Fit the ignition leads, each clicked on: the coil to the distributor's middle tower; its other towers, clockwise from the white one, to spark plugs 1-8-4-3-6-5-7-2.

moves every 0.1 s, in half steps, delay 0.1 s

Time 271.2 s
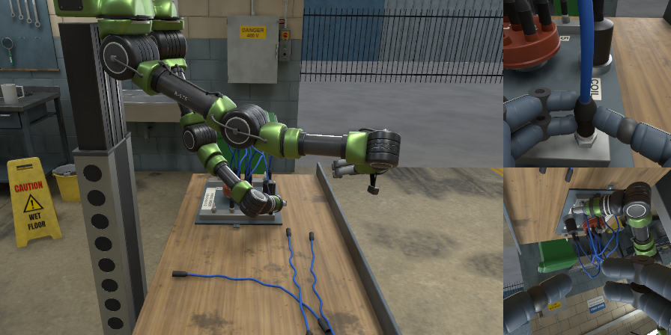C522 R571606505455554571411480459025t500479629i512520631m488520630e500568490 L521671589496540592600508501009t500512626i512485630m488486630e455607594

L493506504
hold
hold
R495496503
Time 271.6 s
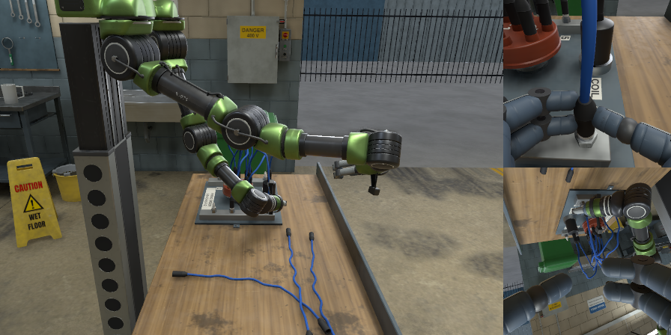C522 R571606505455554572411480459025t500479629i512520631m488520630e500568490 L521671589495540591600509501009t500512626i512485630m488486630e454608595

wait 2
Lt500485490i500515492m500514492
Lt500495497i500506498m500505498
Lt500501500i500499500m500499500
Lt500502500i500498500m500498500
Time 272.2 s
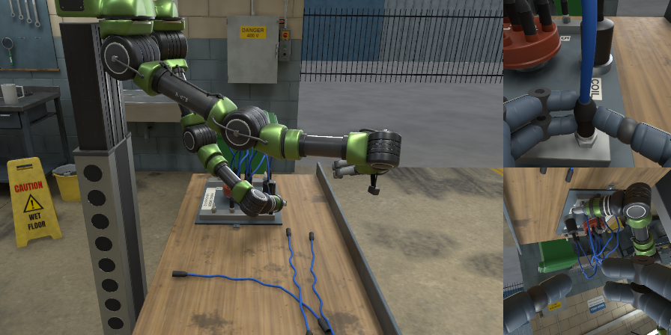C522 R571606505455554572411480459025t500479629i512520631m488520630e499569490 L521671589495540592600509501010t500512626i512485631m488486630e454608595

Lt500503500i500497500m500496500
Lt500503500i500497500m500495500
Lt500506501i500495499m500495500
Lt500507502i500497499
